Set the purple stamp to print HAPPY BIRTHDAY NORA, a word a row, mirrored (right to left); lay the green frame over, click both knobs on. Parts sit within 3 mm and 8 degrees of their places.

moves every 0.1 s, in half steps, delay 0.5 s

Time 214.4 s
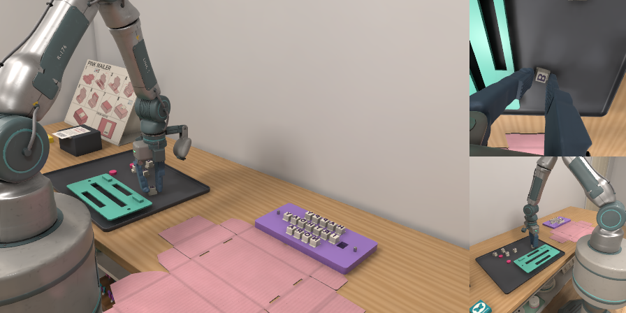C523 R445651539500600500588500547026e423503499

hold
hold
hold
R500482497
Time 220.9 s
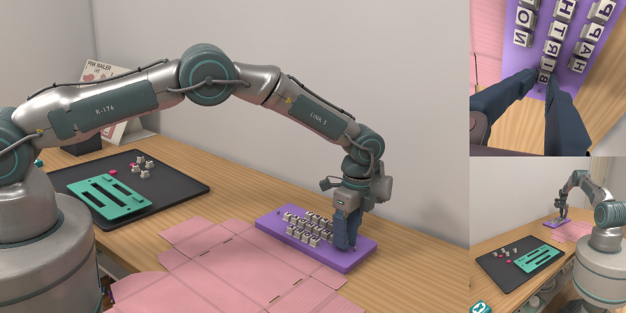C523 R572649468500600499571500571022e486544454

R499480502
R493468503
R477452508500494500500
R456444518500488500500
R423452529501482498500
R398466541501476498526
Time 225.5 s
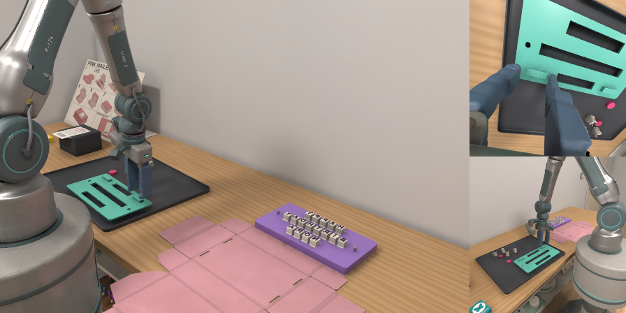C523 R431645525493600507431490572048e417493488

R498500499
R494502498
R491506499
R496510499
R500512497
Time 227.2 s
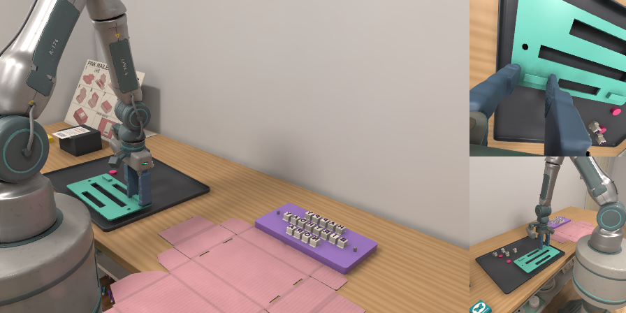C523 R430650525493600507431490572048e419496492

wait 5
R500488497
R501476498
R502458497500504500500
R508444496502512501500
R531440487502526501500
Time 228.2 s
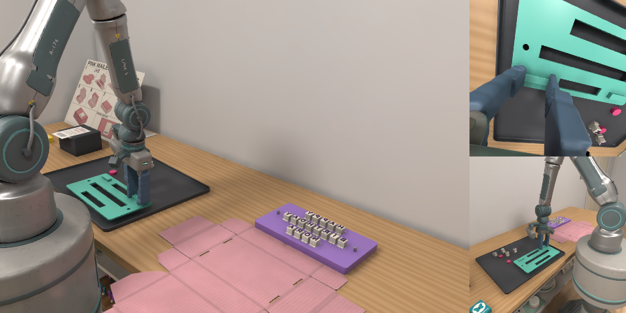C523 R430650525493600507431490572039e419496492

R557446479500542500500
R577460471500556500500
R586472468500566500500
R587484466500570500500
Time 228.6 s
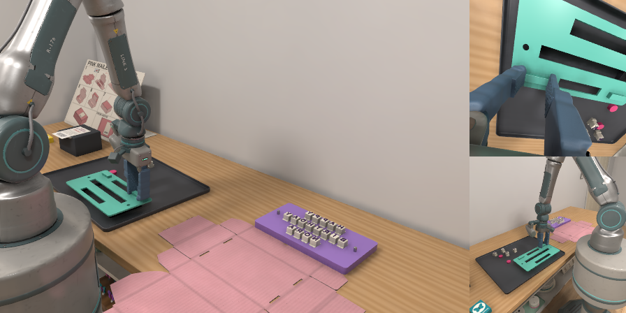C523 R431644525494600507433491574039e416491486

R583490468498570499500
R580494470498570499500
R575496470498570499500
R574498471500570497500
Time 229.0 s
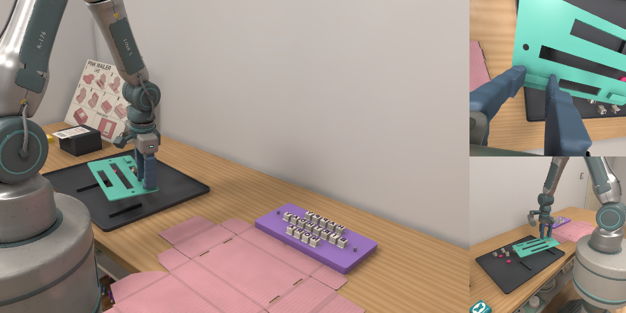C523 R444634520496599510462489592039e419487475

R571498472500570497500
R570498473501570498500
R570498473500572500500
R570498473498572499500
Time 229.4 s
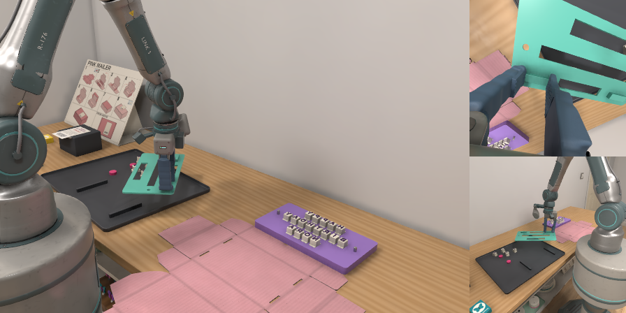C523 R462632514501599510514490599039e425488471

R570498473500570497500
R569498475500570497500
R568500472501570498500
R571498472500570497500
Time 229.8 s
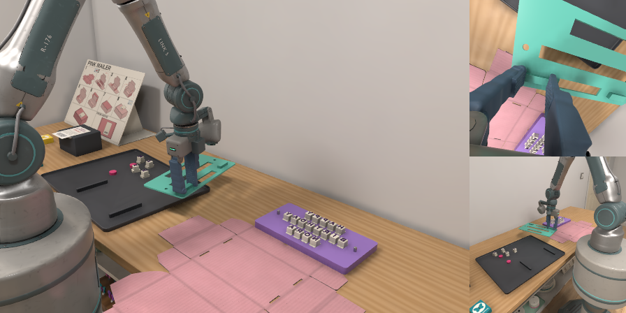C523 R478632508506599508562490578039e432490469

R572498470498570499500
R574498471498570499500
R578502469500570497500
R583504468500568497500
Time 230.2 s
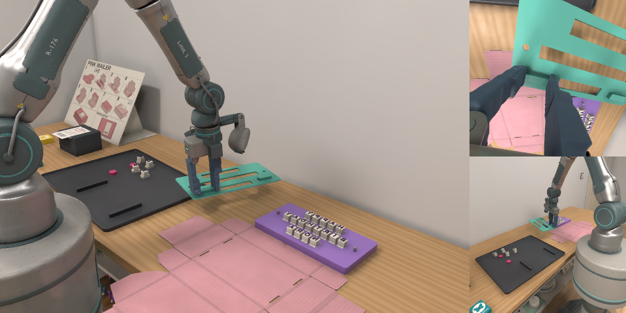C523 R493632502509600504593490535039e439493468

R586506468500566497500
R583512468500560497500
R574518471500550497500
R551526480500536497500
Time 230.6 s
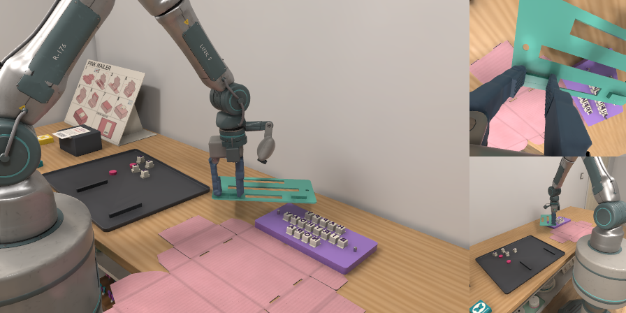C523 R509632496510600498598490483039e447498467

R530530489498524499500
R512522496
R503514500500502497500
hold
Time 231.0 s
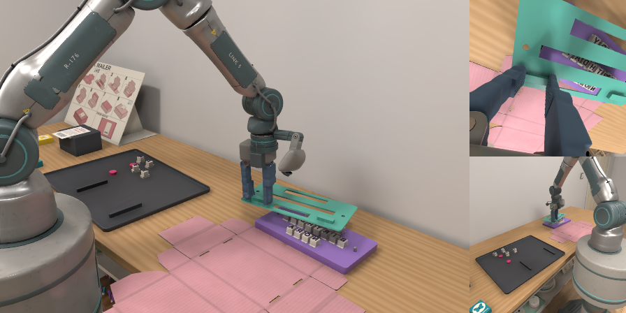C523 R528635489508599494579490440039e459507466

R496500499
R497498500
hold
hold
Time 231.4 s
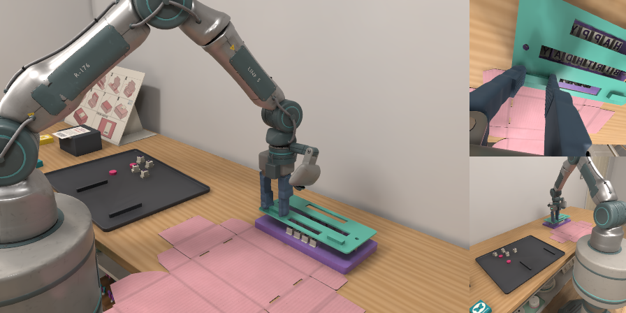C523 R534641486507599492570489429039e463512467

hold
hold
hold
R496496502
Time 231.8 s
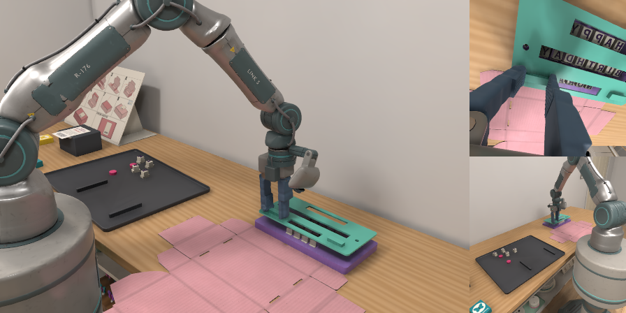C523 R534642486508599492569489429039e464512467

hold
R496496502
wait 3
R499502502
R500506503
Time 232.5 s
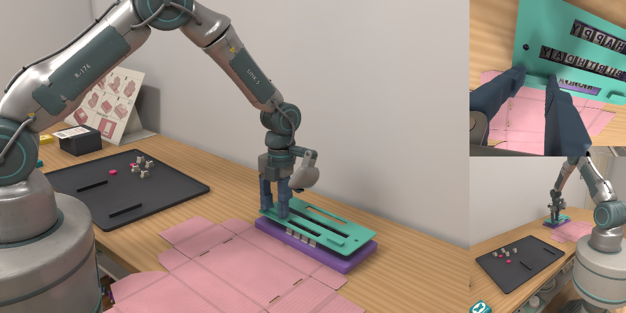C523 R533642487508599492569489429039e463512467

R500506503
R499502502
R497500500
hold
hold
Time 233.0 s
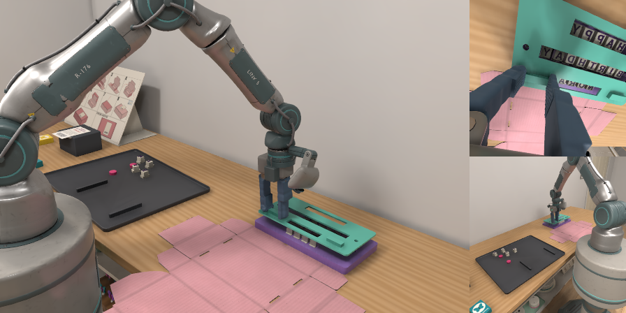C523 R534643487508599492569489429039e464513467

hold
R497500500
R496504499
R496506499
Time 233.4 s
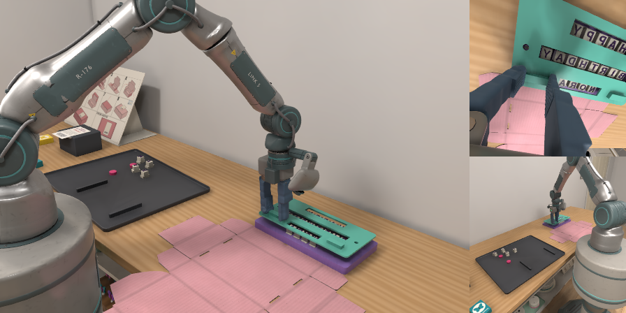C523 R534644487508599492569489429039e464513467

R497506500
R497508500
R498508499
R498508499
R497506500
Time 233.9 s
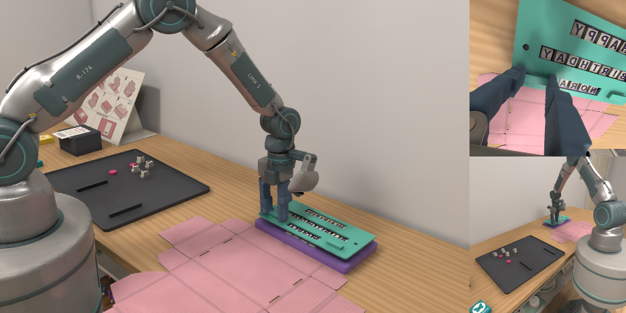C523 R533645487508599492569489429039e465514468

R497504500
hold
hold
hold
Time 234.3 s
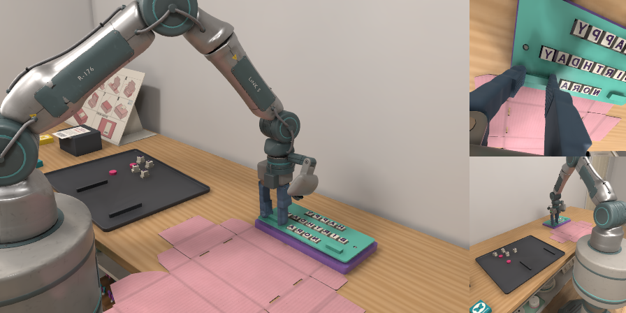C523 R533648487508599492570489429039e466515468

hold
R497500500500500500510
R497500500500500500506
hold
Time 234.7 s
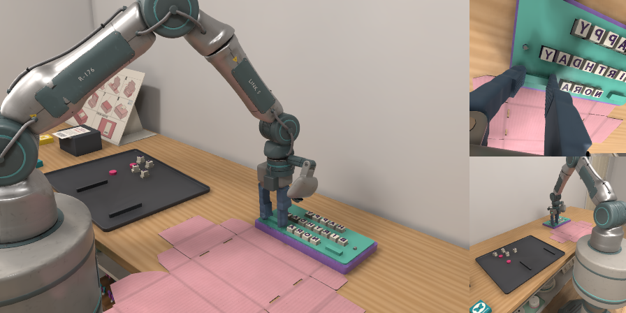C523 R533648487508599492570489429039e466516468

hold
hold
hold
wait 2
R498496499
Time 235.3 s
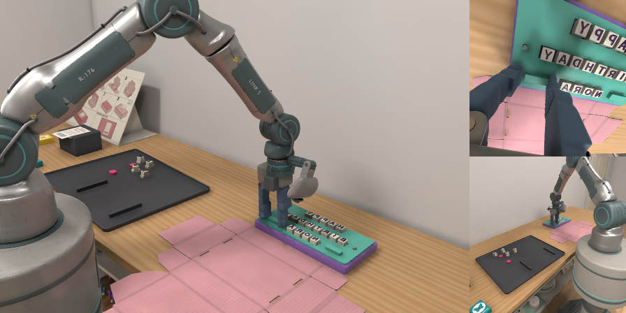C523 R533649487508599493570489429044e466516468

R498492499
R500482500
R496470502
R477458516500494500500
R451454532498488499500
R423462551498482499500
R405474563498478499485
R397486570500472500500
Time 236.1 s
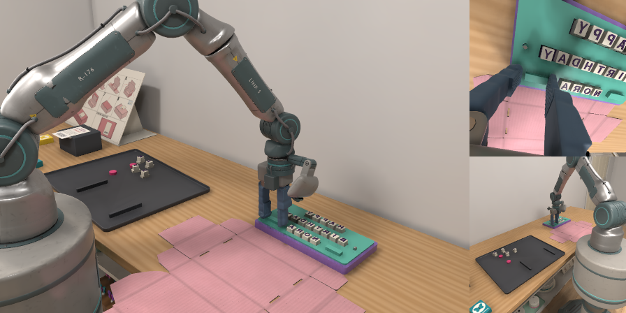C523 R534646487508599492570489429045e465514467

R396492571500470500500
R395496570500468500500
R395496570500464500500
R395498570500462500500
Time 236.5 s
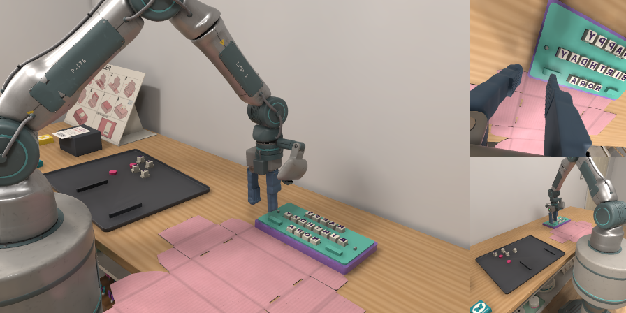C523 R522638495509599493576488437045e454505472

R396498571500462500500
R395498573500460500500
R396498571500458500500
R396500571501458498500
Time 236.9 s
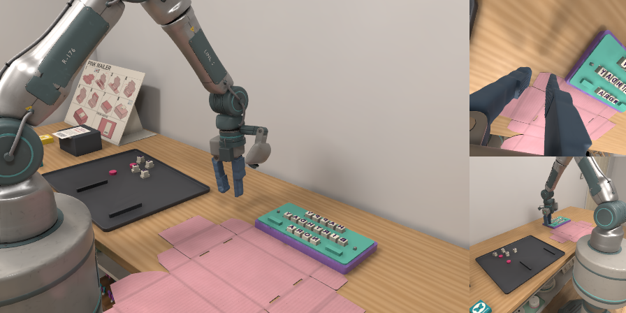C523 R499637510512599494589487456030e441499479

R396500571503460500500
R396498571502460501500
R396498571500460500500
R396498571500460500500
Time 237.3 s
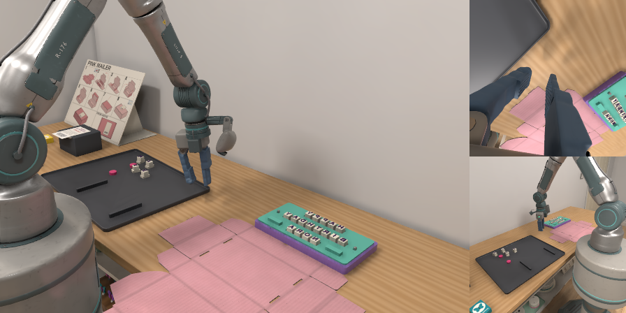C523 R477637526514599497598485484030e429496486

R396498571502460501500
R398498572503462500500
R397500574503466500500
R395504573502468501500
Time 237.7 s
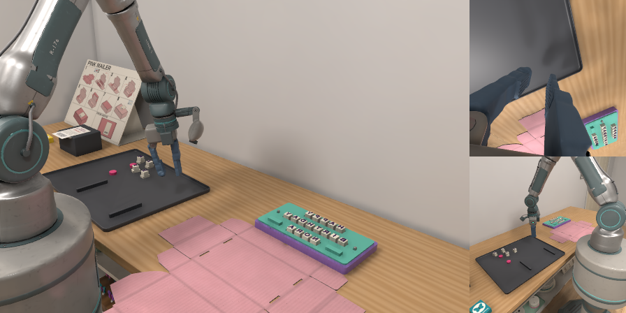C523 R454637542516599502598484514030e417495493

R397510570502470501500
R406518564502476501500
R419526556503482502500
R446532538503486502500
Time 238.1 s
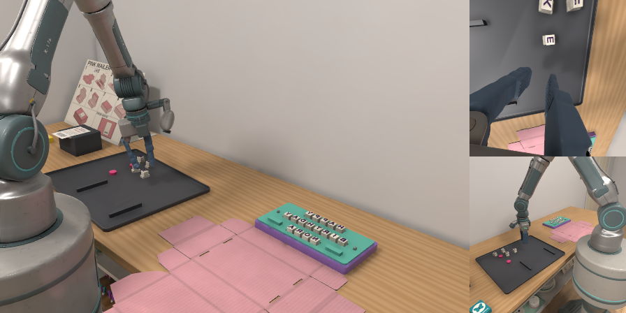C523 R432637557517598506590482541030e405497499

R471532521502490501500
R489524509
R496514502
hold
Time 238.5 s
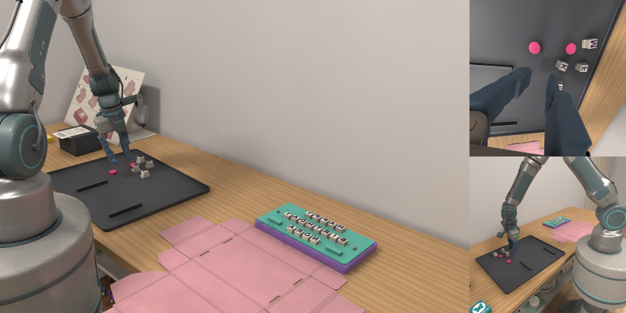C523 R411640572515598510580482558030e395503508

R500500497
R501500498
hold
hold
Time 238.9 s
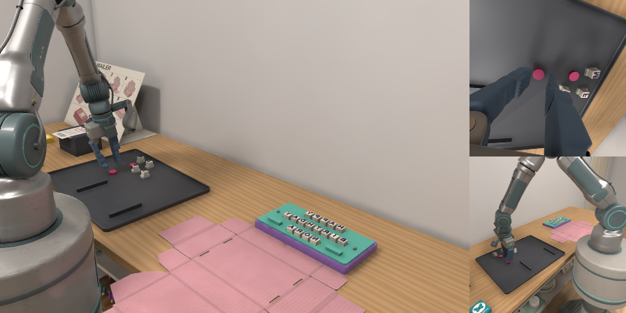C523 R405647576514598511576482562030e393507512

R500496497
hold
hold
hold
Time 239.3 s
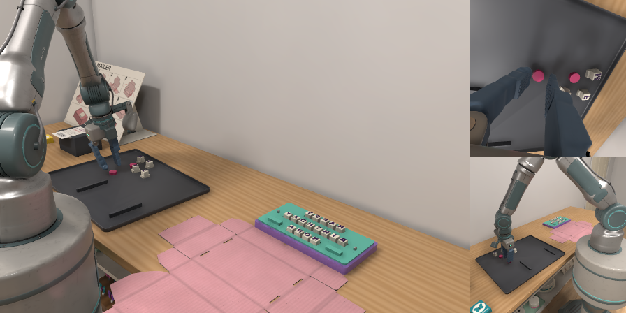C523 R405647576514598511576482562030e393507512

hold
hold
R501498496
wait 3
R498508499
R497518498
R497522498
R498518499
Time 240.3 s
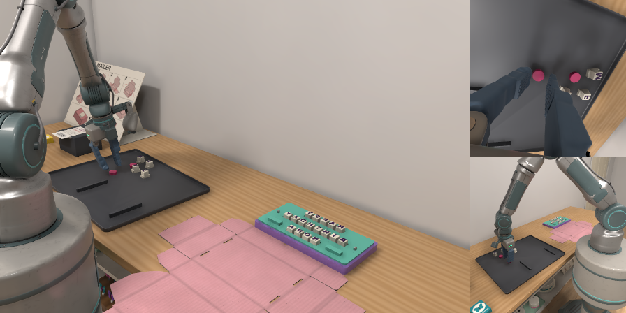C523 R405647576514598511576482562030e393507512

R498514499
R500508497
R500502497
R500500497
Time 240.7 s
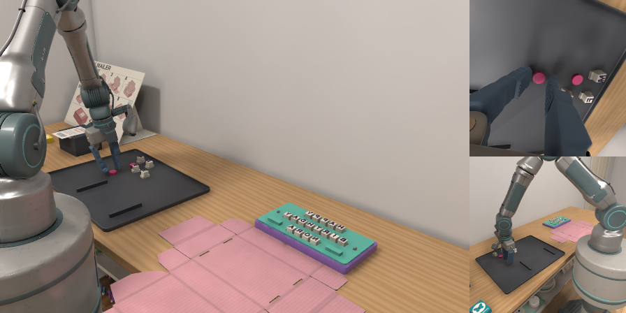C523 R404651576514598511576482562030e393509514

hold
hold
R501498498500500500470
hold
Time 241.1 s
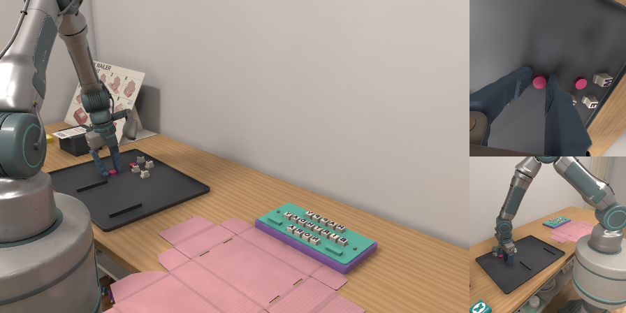C523 R404654576514598511576482562030e393511516

hold
hold
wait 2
R500482497
R500464497
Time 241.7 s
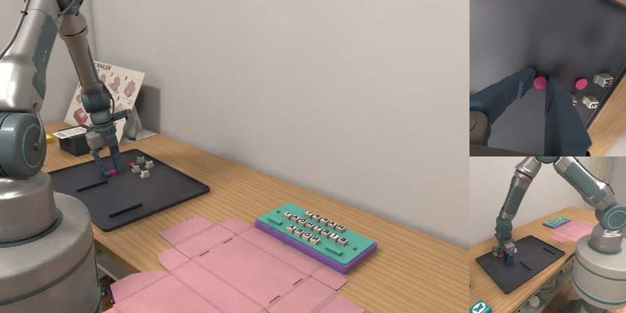C523 R404654576514598511576482562022e393511516

R507440493
R520428485500502500500
R553430469500504500500
R585446452500504500500
R603466443500504500500
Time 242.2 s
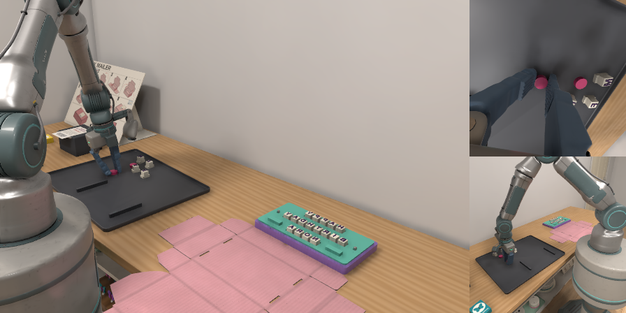C523 R405652576514598511576482562022e393509514

R606480440500506497500
R606490440500506497500
R607494438500506497500
R609498439500506497500
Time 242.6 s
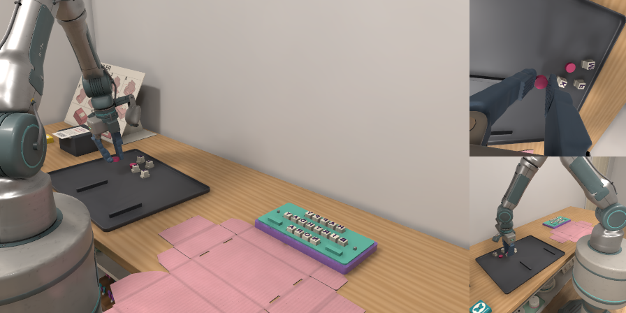C523 R413638572514598511577482561022e399499503

R609498439500508497500
R609498439500508497500
R609496439501508498500
R609498439501508498500
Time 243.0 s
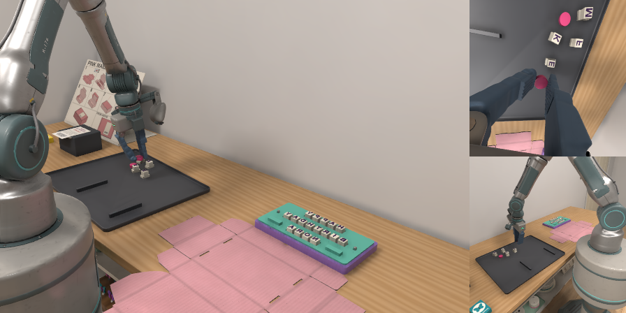C523 R436634559515598511579482558022e410495496

R609498439500506497500
R609498439500506497500
R610496441500508497500
R609498439500508497500
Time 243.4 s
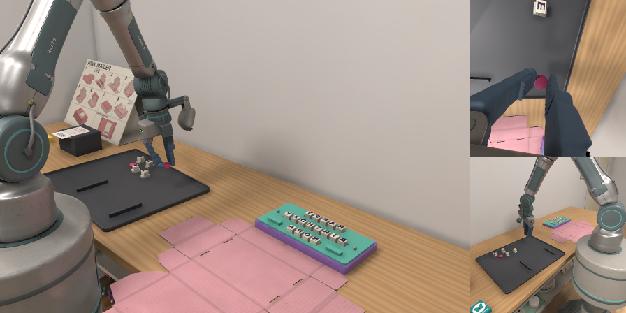C523 R459635547516598510582481554022e422495489

R607498441500506497500
R609498442500506497500
R610500441500506497500
R610504441500506497500
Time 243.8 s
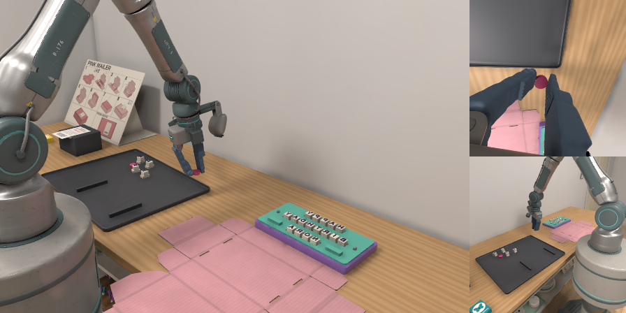C523 R483634534516598510585481549022e433497483

R606506443500506497500
R598514447500506497500
R585520452
R559528468500502497500
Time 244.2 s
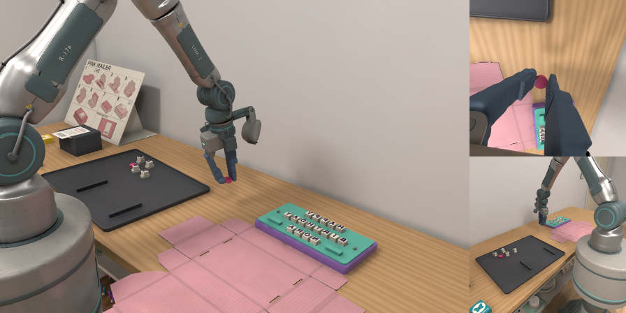C523 R507634521518598509587480545022e445501477

R533528481
R512522494
R503512500
R497506500
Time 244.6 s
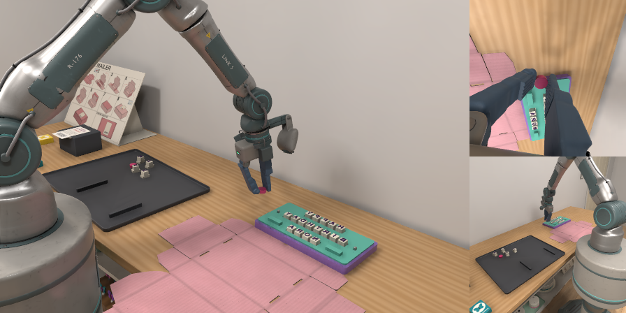C523 R529637509518598508589480542022e457508472

hold
R497498500
hold
hold
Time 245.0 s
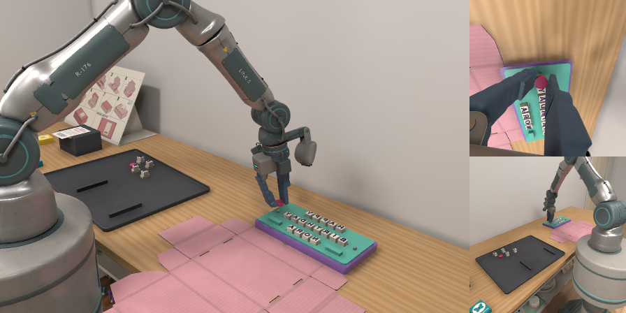C523 R536643505519598508589479541022e462513472

hold
hold
R497498500
R496498502
hold
R497496500
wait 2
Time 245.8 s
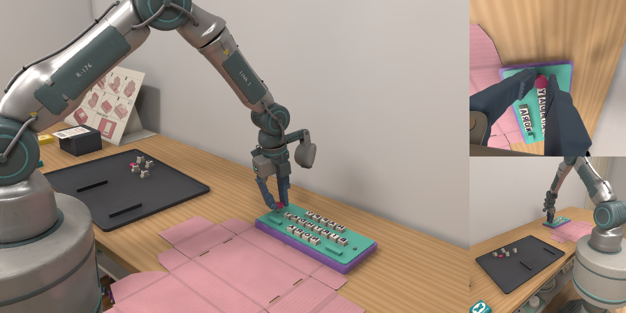C523 R536644505519598508589479541022e462513472

R497502500
R499508502
R499508502
R500504500
R498502499
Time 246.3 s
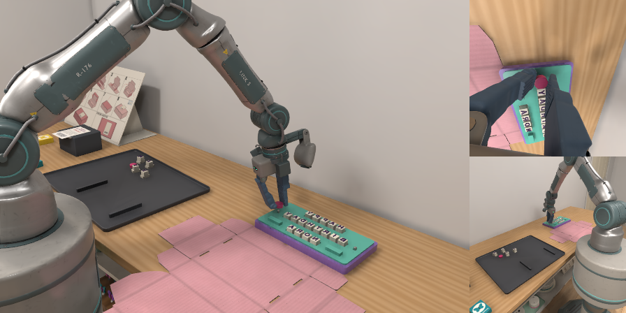C523 R536644506519598508589479541022e462513472

hold
hold
hold
R496500499
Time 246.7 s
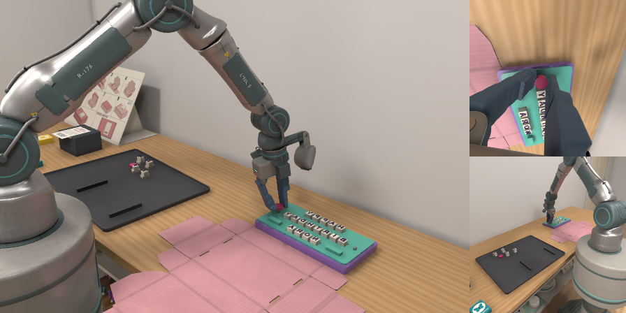C523 R536645506519598508589479541022e462514472

R496504499
R498506499
R498506499
R498504499
R497506500
hold
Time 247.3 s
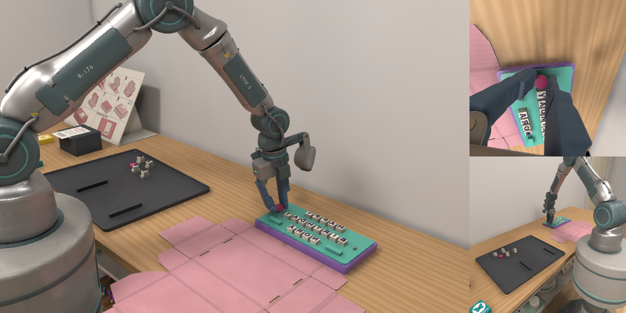C523 R536646506519598508589479541022e463514473

R497502500
hold
hold
R498506499
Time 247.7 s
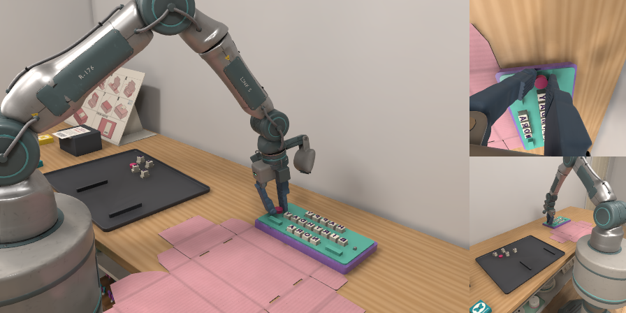C523 R536648506519598508589479541022e464515473

R498510499
R498516499
R497522500
R496524499
R496528499
hold
R496528499502500501500
